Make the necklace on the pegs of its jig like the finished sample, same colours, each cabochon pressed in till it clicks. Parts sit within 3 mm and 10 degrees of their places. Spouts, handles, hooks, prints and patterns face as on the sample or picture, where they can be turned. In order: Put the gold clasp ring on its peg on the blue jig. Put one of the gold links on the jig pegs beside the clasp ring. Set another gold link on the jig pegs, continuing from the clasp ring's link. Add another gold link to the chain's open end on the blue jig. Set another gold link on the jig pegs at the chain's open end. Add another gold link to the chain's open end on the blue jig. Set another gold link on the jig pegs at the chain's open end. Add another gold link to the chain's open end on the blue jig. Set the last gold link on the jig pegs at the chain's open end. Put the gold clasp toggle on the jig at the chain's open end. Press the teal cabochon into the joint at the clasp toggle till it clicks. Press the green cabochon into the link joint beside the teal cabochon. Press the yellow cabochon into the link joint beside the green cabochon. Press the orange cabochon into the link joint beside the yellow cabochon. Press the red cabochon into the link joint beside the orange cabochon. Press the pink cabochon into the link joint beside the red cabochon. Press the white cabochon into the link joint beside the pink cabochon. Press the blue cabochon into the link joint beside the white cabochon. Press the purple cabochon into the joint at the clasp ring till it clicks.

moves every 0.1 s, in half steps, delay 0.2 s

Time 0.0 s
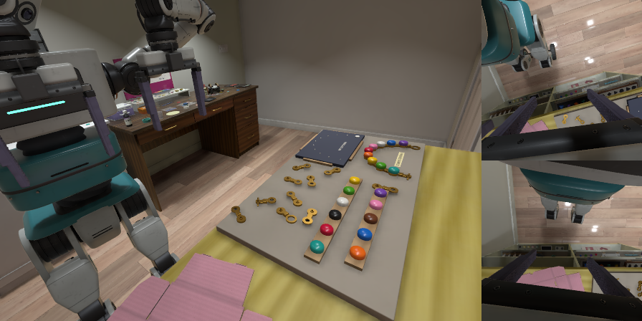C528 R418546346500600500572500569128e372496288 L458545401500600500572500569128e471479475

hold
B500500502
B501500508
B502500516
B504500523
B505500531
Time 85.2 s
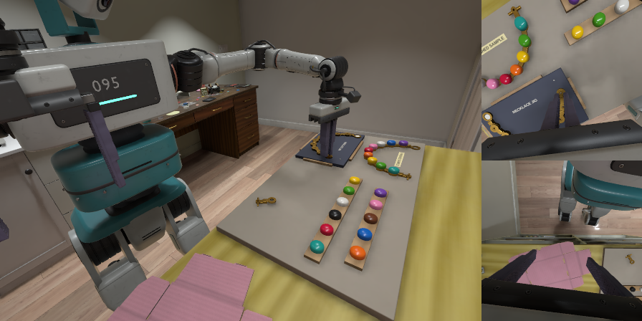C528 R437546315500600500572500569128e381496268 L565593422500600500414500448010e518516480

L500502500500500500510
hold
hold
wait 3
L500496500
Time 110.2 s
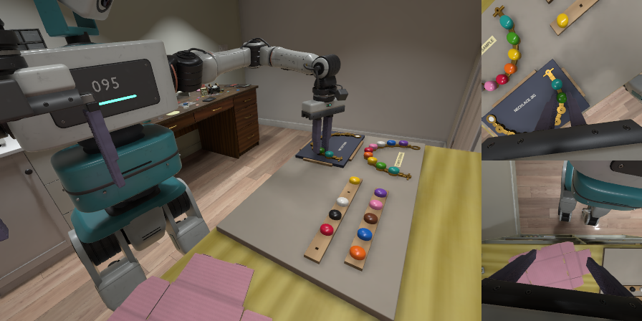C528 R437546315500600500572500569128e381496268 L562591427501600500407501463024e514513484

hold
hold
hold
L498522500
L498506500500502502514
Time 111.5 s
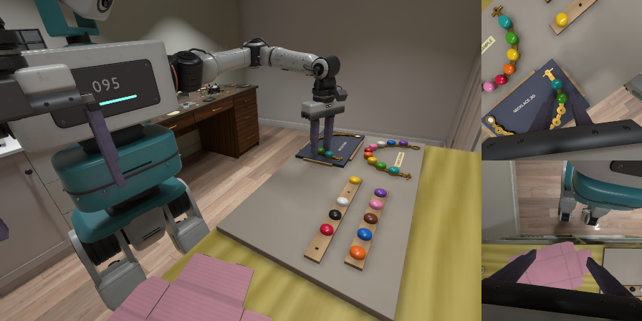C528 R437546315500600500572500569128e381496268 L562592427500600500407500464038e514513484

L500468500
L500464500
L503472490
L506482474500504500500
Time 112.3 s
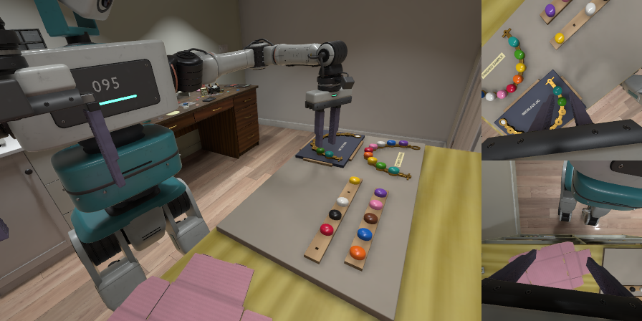C528 R437546315500600500572500569128e381496268 L565583415500600500404500471038e521517476

L527504381500524500500
L524508393500522498500
L517516423500516498500
L511518455500508498500
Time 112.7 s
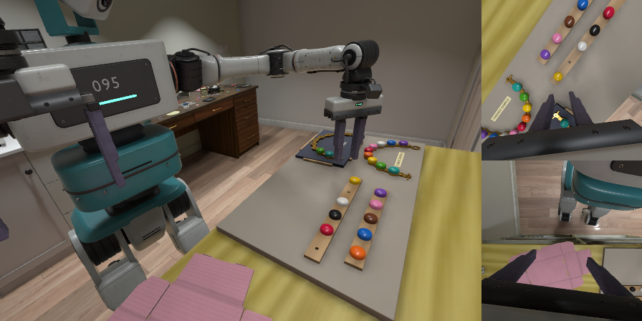C528 R437546315500600500572500569128e381496268 L570584389499600500401499489038e534522454

L505516480
L500512496498502500500
L500506502
hold
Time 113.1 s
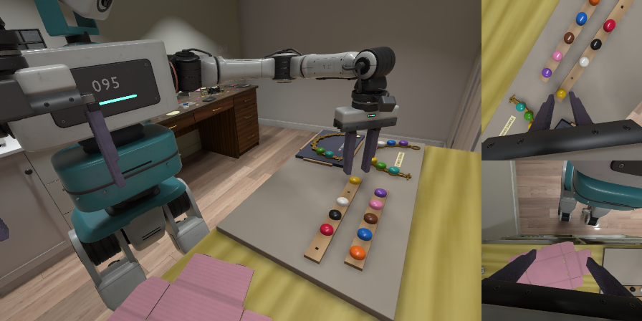C528 R437546315500600500572500569128e381496268 L572587383500600500400500493038e536524448

hold
L500512498
L500522498
L500526500
L502526500
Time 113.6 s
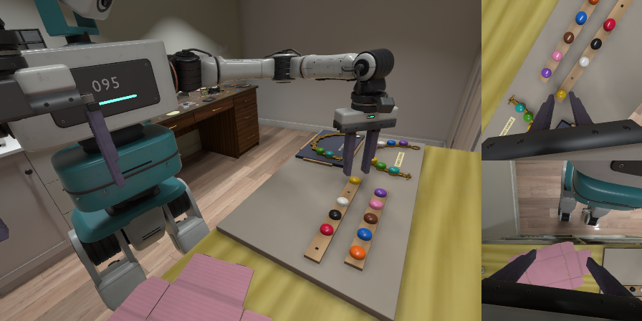C528 R437546315500600500572500569128e381496268 L572589383500600500400500493038e536525449

L500522500
L500514498500500500462
hold
L500502500
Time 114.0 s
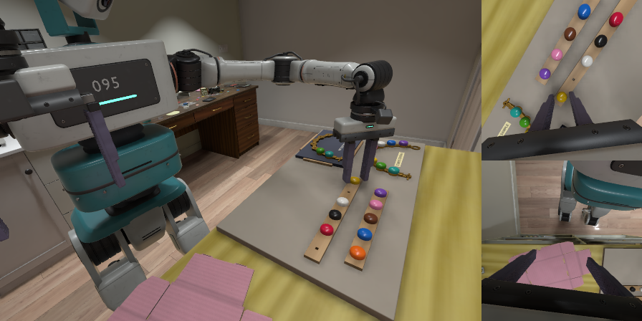C528 R437546315500600500572500569128e381496268 L572594383500600500400500493038e536526448

hold
hold
hold
L500498500
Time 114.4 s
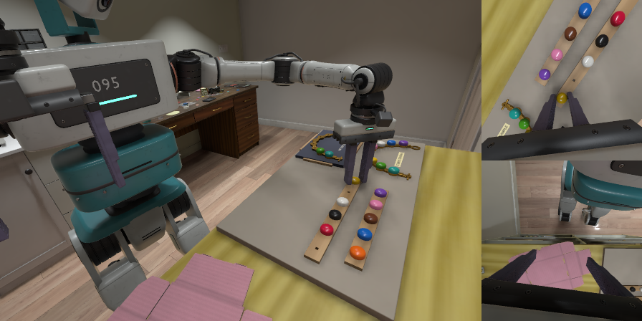C528 R437546315500600500572500569128e381496268 L572595383500600500400500493025e536526448

L500488500
L500476500
L500462502
L498454506
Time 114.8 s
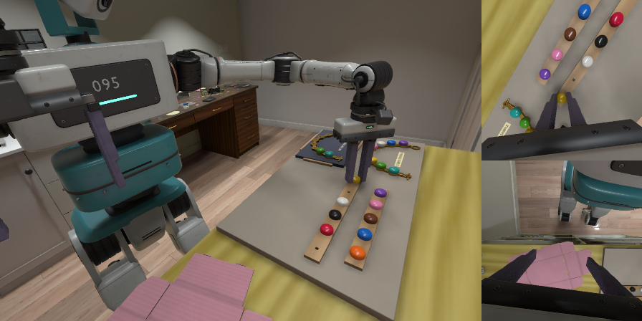C528 R437546315500600500572500569128e381496268 L572592383500600500400500493024e536525449

L495460518
L494472534
L489486559500502500500
L481494583
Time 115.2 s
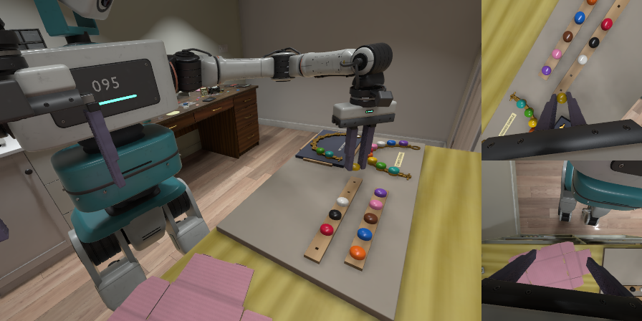C528 R437546315500600500572500569128e381496268 L571584387500600500400500493024e535523452

L478500603500502500500
L475500613
L473500617500502502500
L475500613500504502500
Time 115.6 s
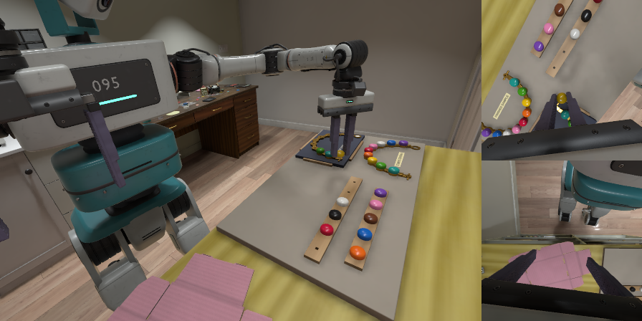C528 R437546315500600500572500569128e381496268 L566583408501600500400501495024e525519472

L478504601
L481508585e445484551
L486514561e462490530
L494520538502502500500e479496517
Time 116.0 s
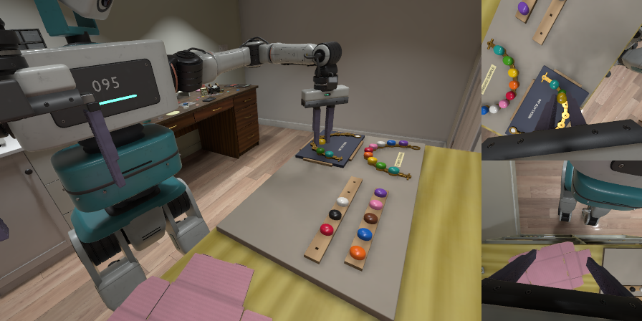C528 R437546315500600500572500569128e381496268 L561584431500600499400500497024e511512487

L497520518e492498506
L500514506
L500510500
L500504498
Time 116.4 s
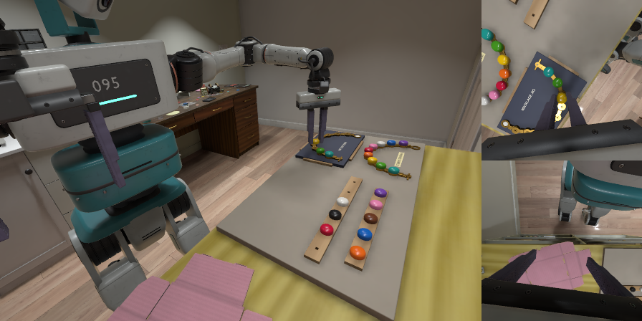C528 R437546315500600500572500569128e381496268 L560588436500600500400500498024e508512489

hold
L500500500
hold
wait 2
L500506500
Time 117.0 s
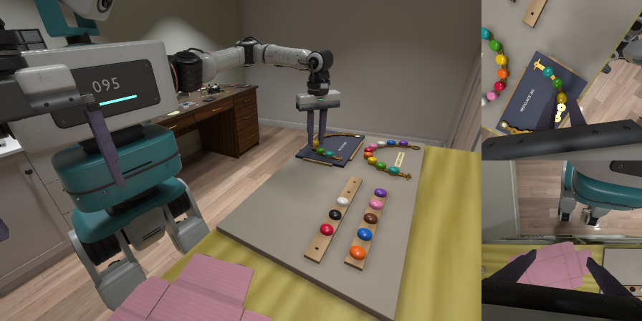C528 R437546315500600500572500569128e381496268 L560588436500600500400500498024e508512489

L500512498
L500512498
L500508500
L500508500
L500510500
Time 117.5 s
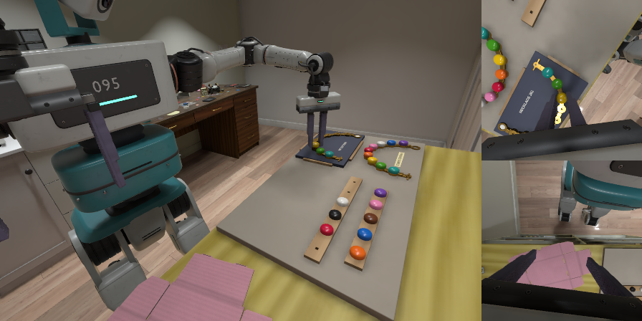C528 R437546315500600500572500569128e381496268 L560590436500600500400500498024e508512489

L500518500
L500526502
L500534502
L500540502500500502500
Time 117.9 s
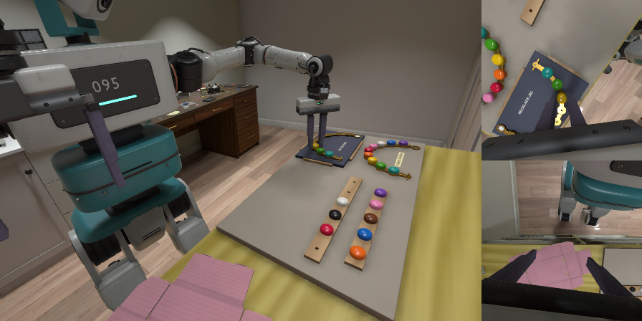C528 R437546315500600500572500569128e381496268 L560591436501600500400501497024e508511488

L500542502
hold
hold
L500522500
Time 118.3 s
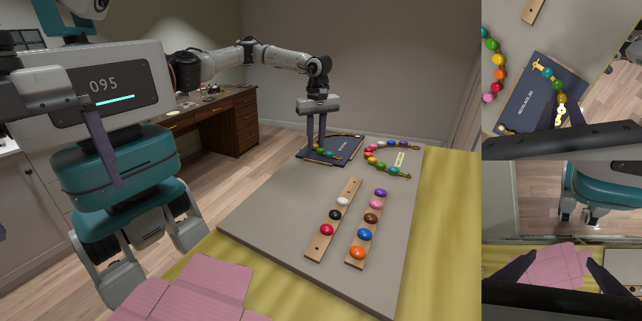C528 R437546315500600500572500569128e381496268 L560592436501600500400501497024e508511488

L500506500500500502514
L500502500
hold
hold
hold
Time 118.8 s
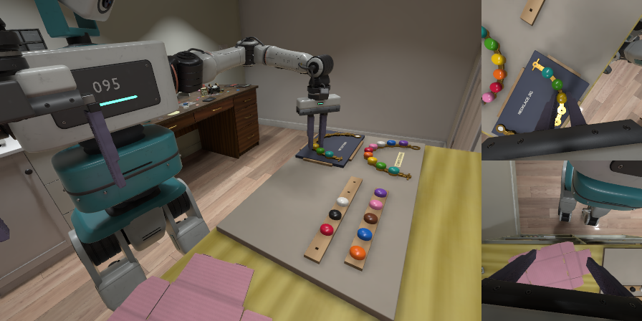C528 R437546315500600500572500569128e381496268 L560592436500600500400500497024e508512488

L500500500
L500498500
L500490500
L500478500
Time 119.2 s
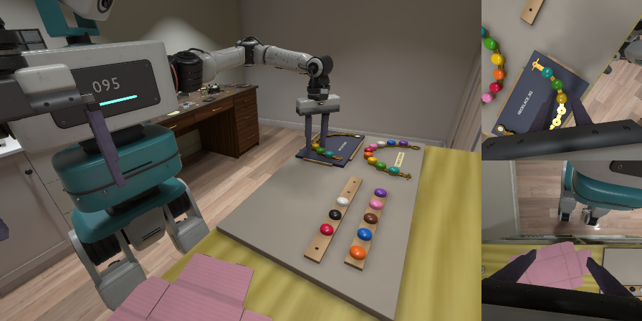C528 R437546315500600500572500569128e381496268 L560592436500600500400500497038e508511489

L500468500
L500464498
L499472488
L496482472500502500500
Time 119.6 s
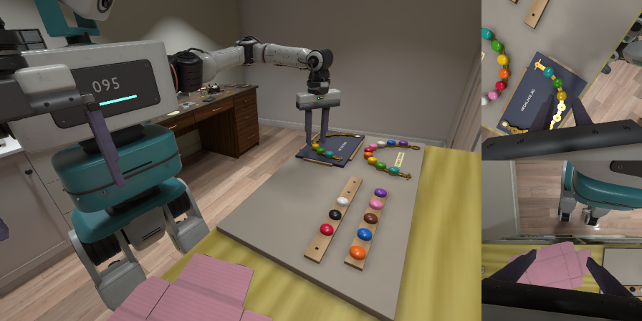C528 R437546315500600500572500569128e381496268 L560585436500600500400500497038e507511489

L494492438500506500500
L490498403500508502500
L487502377500510500500
L484502367500510500500
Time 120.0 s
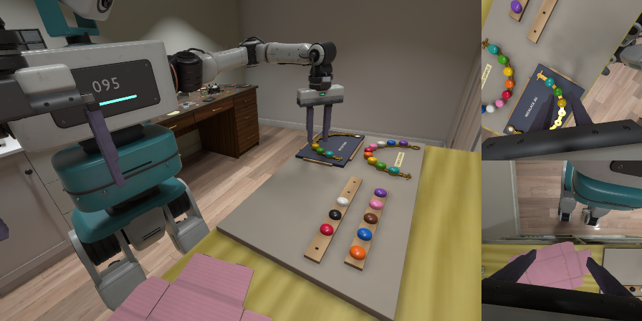C528 R437546315500600500572500569128e381496268 L559583422500600500400500501038e515514483

L482500361500512500500
L484500359500512500500e566528394
L484500361500510500500e557520385
L484500361500510500500e545520380
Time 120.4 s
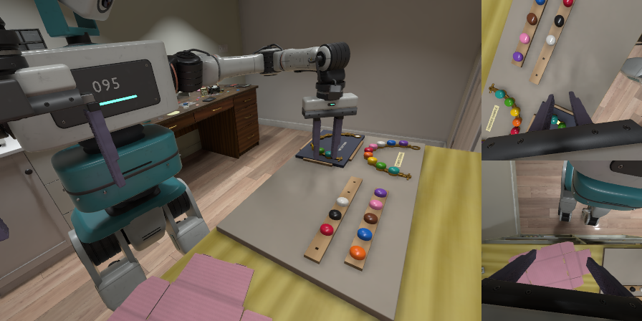C528 R437546315500600500572500569128e381496268 L555583392500600500400500510038e530521462

L484502359498512500500e535514372
L484502359498512500500e524508371
L484498361498512498500e510510370
L482500361498512498500e498502368
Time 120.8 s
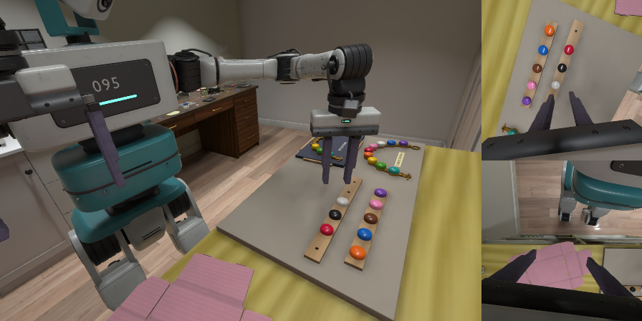C528 R437546315500600500572500569128e381497268 L552583361499600501402499518038e539524434

L484506367498510500500e485502373
L487510381498510500500e477502384
L491516415498508498500
L495518450
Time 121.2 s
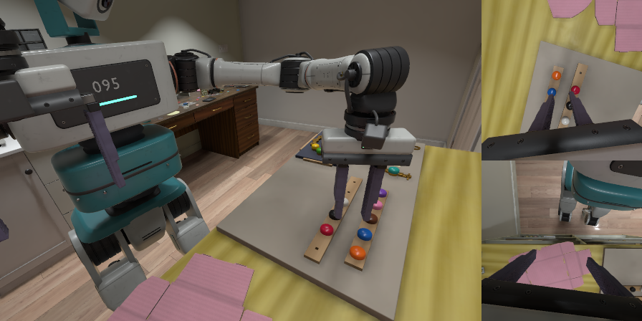C528 R437546315500600500572500569128e381496268 L548584332499600501403499526038e536525405

L501514478
L502512494
hold
hold
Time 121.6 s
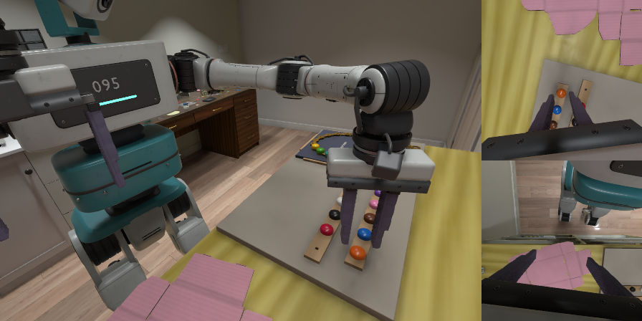C528 R437546315500600500572500569128e381496268 L548587325500600500404500527038e534526399

L500502500
hold
hold
hold
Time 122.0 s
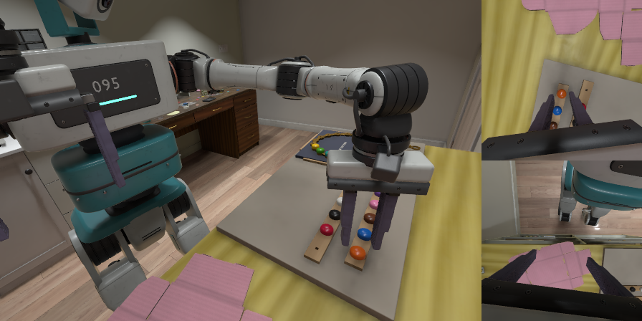C528 R437546315500600500572500569128e381496268 L548588325500600500404500527038e534526399

L500510500
L500520500
L500526500
L500526498
L500520498
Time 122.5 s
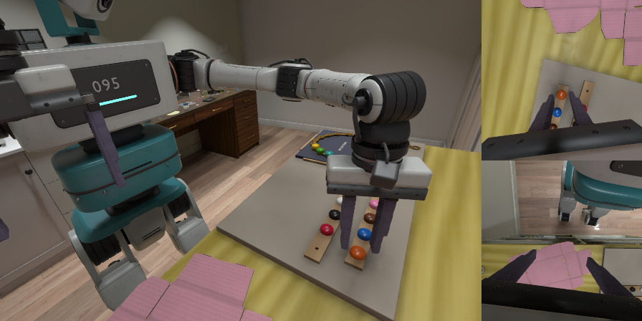C528 R437546315500600500572500569128e381496268 L548591325500600500404500527038e534528399

L502514500500502500462
hold
L500502500
hold
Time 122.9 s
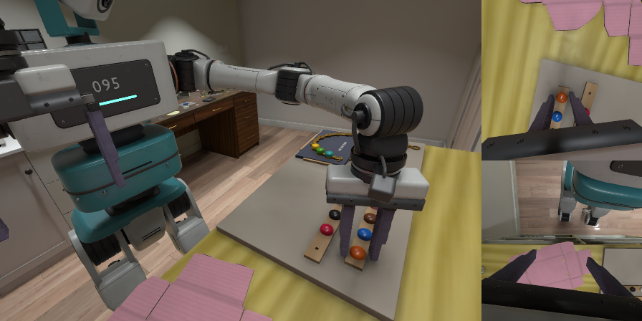C528 R437546315500600500572500569128e381496268 L548594325500600500404500528038e533529399

hold
hold
L500498500
L500488500
L500476500
